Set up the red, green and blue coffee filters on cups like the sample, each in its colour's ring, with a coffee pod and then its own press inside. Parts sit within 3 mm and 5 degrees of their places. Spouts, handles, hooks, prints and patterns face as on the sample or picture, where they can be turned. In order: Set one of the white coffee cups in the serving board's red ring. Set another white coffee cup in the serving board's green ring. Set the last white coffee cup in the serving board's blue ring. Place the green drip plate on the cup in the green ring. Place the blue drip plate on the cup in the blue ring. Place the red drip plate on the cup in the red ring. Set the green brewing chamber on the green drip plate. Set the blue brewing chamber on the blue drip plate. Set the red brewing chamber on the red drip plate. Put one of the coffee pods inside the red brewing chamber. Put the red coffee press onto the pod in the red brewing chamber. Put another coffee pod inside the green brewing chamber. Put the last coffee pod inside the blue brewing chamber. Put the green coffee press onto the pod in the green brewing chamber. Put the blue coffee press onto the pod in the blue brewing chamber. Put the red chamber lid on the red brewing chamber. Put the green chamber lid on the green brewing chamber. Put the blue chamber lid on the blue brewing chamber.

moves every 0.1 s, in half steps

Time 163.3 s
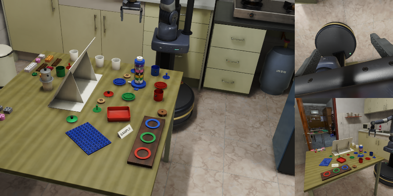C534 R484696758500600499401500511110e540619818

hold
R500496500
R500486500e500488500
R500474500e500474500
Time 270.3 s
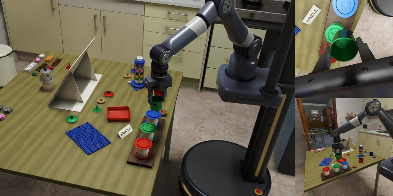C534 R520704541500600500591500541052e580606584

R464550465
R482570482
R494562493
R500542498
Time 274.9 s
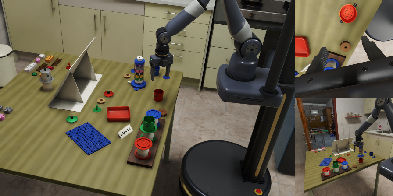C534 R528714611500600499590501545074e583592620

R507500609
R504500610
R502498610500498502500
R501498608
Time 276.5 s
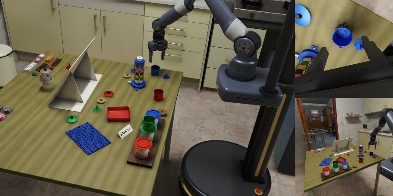C534 R526732693499600500587501549074e574611663

hold
hold
R502500498500498500500
hold
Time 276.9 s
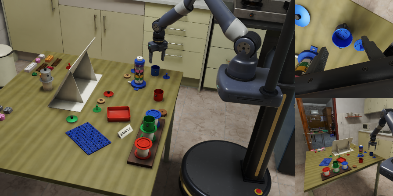C534 R526733693499600500587501549074e574611663

R500498500500500500500
hold
R500508498500498500500
R497526497500492500500
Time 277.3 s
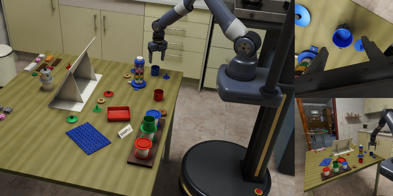C534 R526733693499600500587501550074e574612663

R498544498500490500500
R498554498500490500500
R500552498500492500500
R500538500
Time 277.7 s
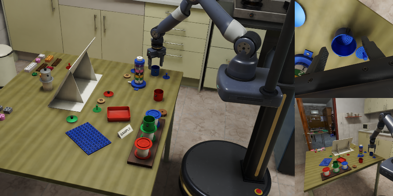C534 R525744693500600500583500556074e569619666

R502522500
hold
hold
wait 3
R502498498
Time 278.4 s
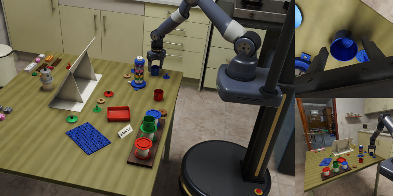C534 R525747693499600500583500556074e568621666

hold
hold
hold
R502498500500498500476
hold
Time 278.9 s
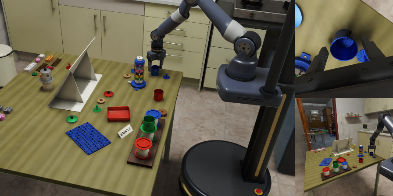C534 R525747693500600500583500556070e568621666

hold
hold
hold
hold
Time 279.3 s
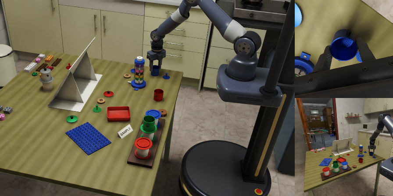C534 R525747693500600500582500557053e568621666

R500488500500500500497
R500468498
R501442494500502502500
R503416487500504500500
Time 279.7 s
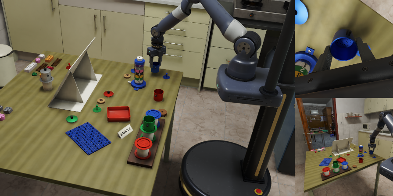C534 R525738692499600500583501556052e571617664

R502402473500504500500
R500406453500506500500
R500424433500506500500
R497440413500504500500
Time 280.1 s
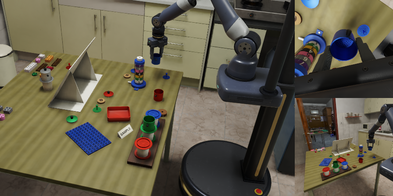C534 R525719680499600500585501552052e578603655

R497460402500504500500
R497476394500506500500
R497488394498506498500
R497496394498504498500
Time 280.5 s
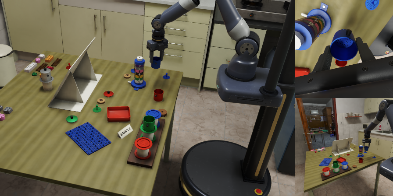C534 R524715657500600500587500549052e580596642

R497498394500504500500
R499498392500506500500
R497498392498506500500
R497498392498504500500
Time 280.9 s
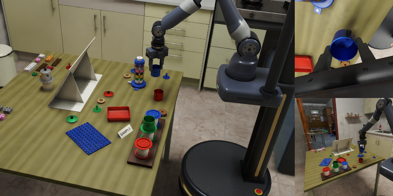C534 R523715632500600500589500546052e580594630

R497500394498504500500
R497500394498504500500
R497500392500506500500
R497498392500506500500
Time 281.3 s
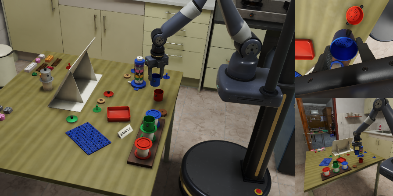C534 R522715608500600500591500542052e579595618

R497498394498504500500
R498498396498504500500
R497500394498504500500
R497502392498506500500
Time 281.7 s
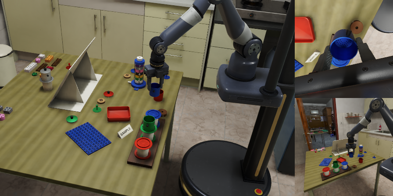C534 R521715584500600500592500539052e578597606

R497504394500506500500
R498508398500504500500
R500516414498504500500
R500522443
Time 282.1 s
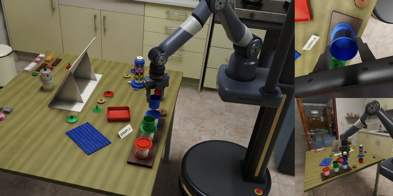C534 R521718564500600500593500536052e577603594

R500516471
R500506490
hold
hold
hold
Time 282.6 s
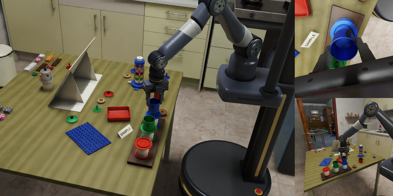C534 R520720561500600499593500535052e576605592

hold
R501498504
hold
R503498503
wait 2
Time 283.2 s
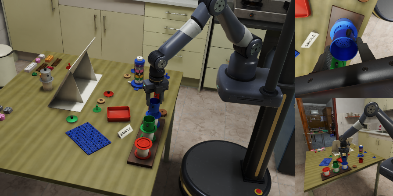C534 R520720561500600499593500536052e576605592

hold
R500508502
R500518502
R502522502
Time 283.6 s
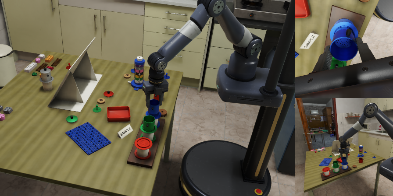C534 R520723561500600499593500536052e575607591

R502520502
R502516502
R502514502
hold
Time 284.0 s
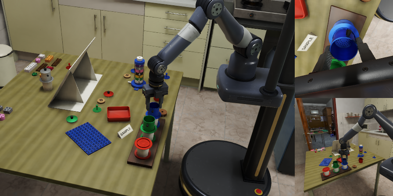C534 R520727561500600499593500536052e573609591

hold
hold
R500498502500500500521
hold
hold
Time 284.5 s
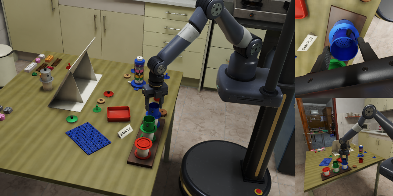C534 R520726561500600499593500536063e573609590

hold
hold
hold
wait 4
R502486502
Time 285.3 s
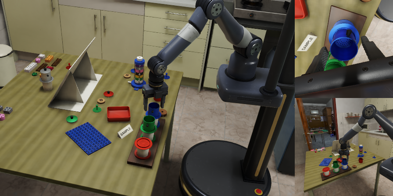C534 R520726561500600499593500536073e573609590

R502466502
R504452520500504500500
R509446549500510500500
R513456577500514500500
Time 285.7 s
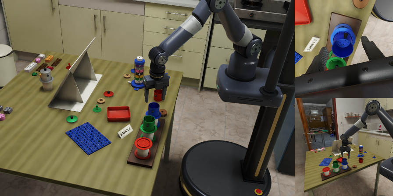C534 R521716568500600499595500531073e577603595

R517476597500516500500
R517494607500518500500
R518498611500518500500
R519498613500518500500
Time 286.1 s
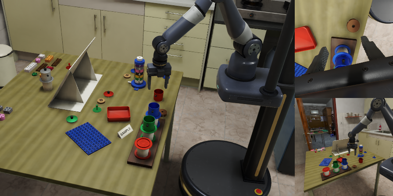C534 R525715592500600499598501518073e580596607

R518498611502518500500
R518504611502518500500
R518514609500518500500
R514534593500518500500
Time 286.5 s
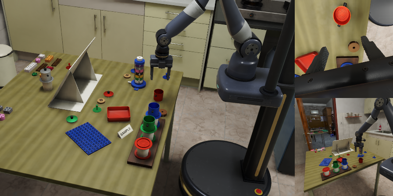C534 R528717616500600499600500504073e581593619

R512564573502518500500
R508576545502516500500
R505564521502512502500
R503538505500506502500
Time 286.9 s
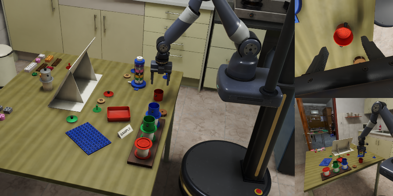C534 R529732624500600500600500493073e573600624

R502516502
hold
R502498500
hold
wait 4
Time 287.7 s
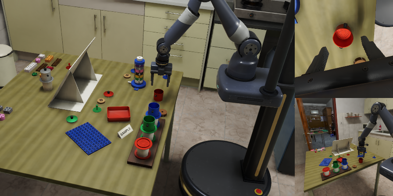C534 R529733624499600500600501493073e572601624

R500510500500494500500
R498522498500488500500
R498530500500484500500
R500534500500482500500
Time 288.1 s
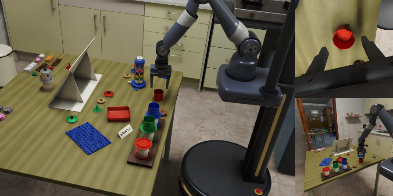C534 R529736624499600500600501499073e569604624

R500538502500484500500
R500540502500488500500
R500536500
R502526500
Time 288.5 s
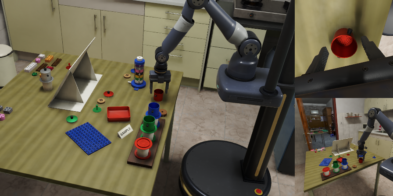C534 R528746624500600500600500510073e563611624

R502514502
R502502502
hold
hold
R502498500500500500477
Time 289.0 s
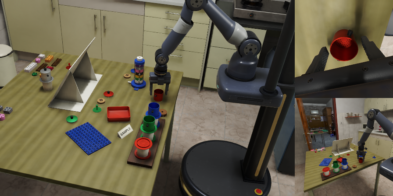C534 R528747624500600500600500510073e562612624

hold
hold
hold
hold
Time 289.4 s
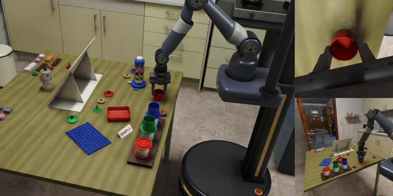C534 R528747624500600500600500510052e562612624

hold
R502496502500500500497
R502478502
R500454502500498502500
R500426500500496502500
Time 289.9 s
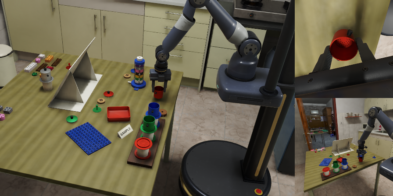C534 R528743624499600500599501510052e565608624

R502402500500494500500
R502392498500494500500
R500392492500494500500
R497404466500492498500
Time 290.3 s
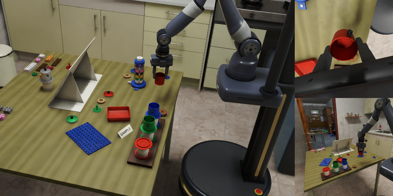C534 R528720623499600500599501515052e580594624

R491424439500492498500
R486452415500494500500
R482480400500494500500
R483496393500492500500
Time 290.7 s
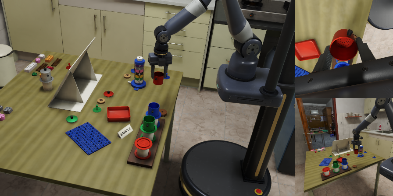C534 R525709602500600500598500521052e585591615

R483498393498492500500
R483498395498494500500
R483500393498494500500
R481500394500492500500
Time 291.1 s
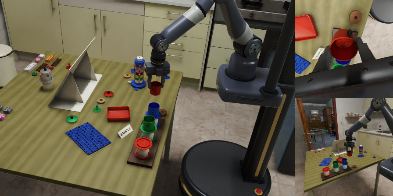C534 R521709578500600500597500526052e582595604

R481498394500492500500
R483498393498492500500
R483498395498494500500
R483498395498494500500
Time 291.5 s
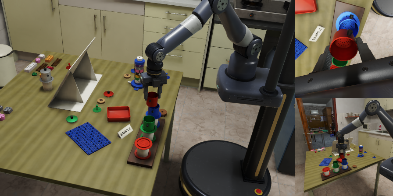C534 R517709554500600500595500531052e578603592

R483500395498492500500
R483498393498492500500
R483498395500494500500
R483500395500494502500
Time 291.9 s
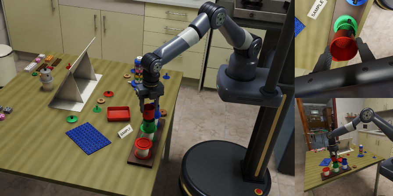C534 R514708533500600500593500536052e575615579

R481504396498492502500
R483520403498492500500
R486540417498494500500
R492548446498494500500
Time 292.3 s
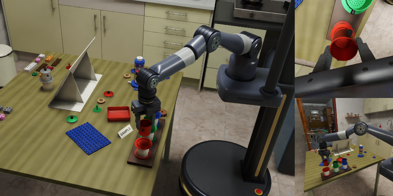C534 R510715510500600500591500541052e571636567

R495542479
R499522496
hold
R502498502
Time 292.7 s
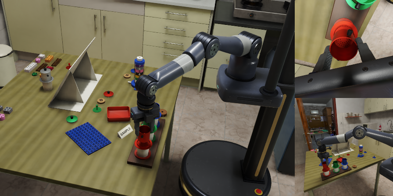C534 R509720509500600500591500542052e570643565

hold
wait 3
R501496504
hold
hold
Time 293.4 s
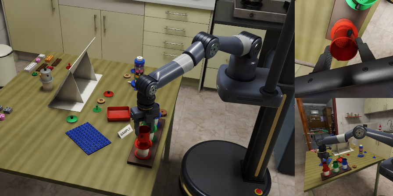C534 R509720509500600499591500542052e570643565

hold
R504506501
R504516501
R504522501
R502520502
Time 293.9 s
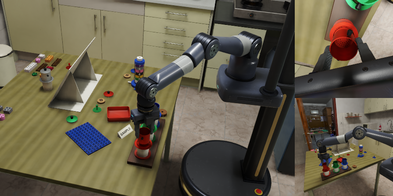C534 R510723509500600499591500542052e570644565

R502516502
R500512502
hold
R502500502
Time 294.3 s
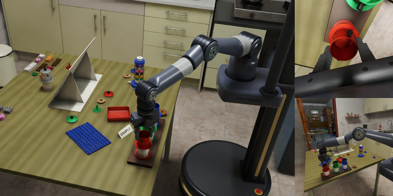C534 R509726509500600499591500542052e570646564

hold
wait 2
R502498502500500500516
hold
hold
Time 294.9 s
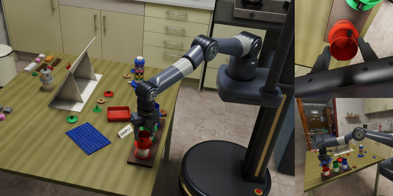C534 R510726509500600499591500542063e570646564

hold
R500494502
R500476502
R503456503
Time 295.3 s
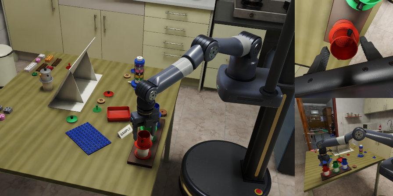C534 R509726509500600500591500542068e570645564

R503434503500512502500
R502422502500524500500
R504416501500532500500
R505420505500534500500
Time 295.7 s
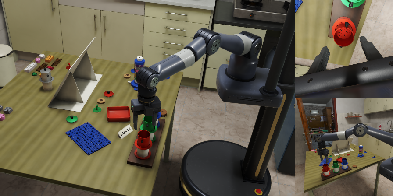C534 R510709509500600500596500528068e571638566

R506420507500536500500
R507426513500538500500
R519448531500536500500
R531470547500534500500
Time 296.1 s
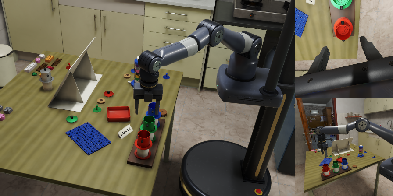C534 R512694512500600500600500500068e574627569

R530488545500528500500
R521500532500518500500
R512502518500510500500
hold
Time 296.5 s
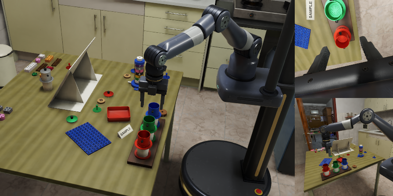C534 R516693519500600499599500484068e578616574

hold
hold
B500497500
B499489500
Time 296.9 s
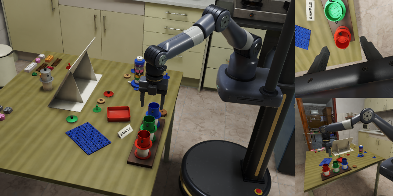C534 R516693520500600500599500484068e578616574

B499478499
B498468499
B497458498
B497450498
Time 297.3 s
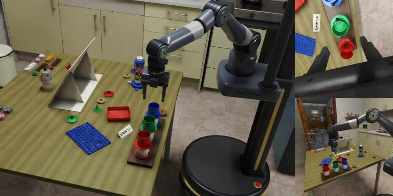C534 R519693536500600500599500484068e580616588

R503498503 B496443498
B496438498
B496436498
B496435498
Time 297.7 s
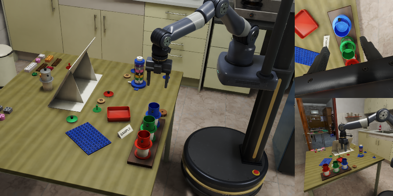C534 R523693564500600499599500483068e585616615

B496436498
B496440498
B496447498
B497455498
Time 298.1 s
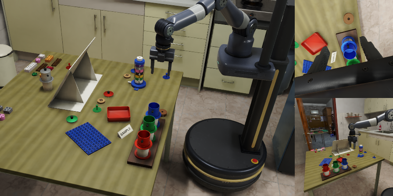C534 R527693588500600499599500483068e590616641

B498463498
B498472499
B499484499
B500493500
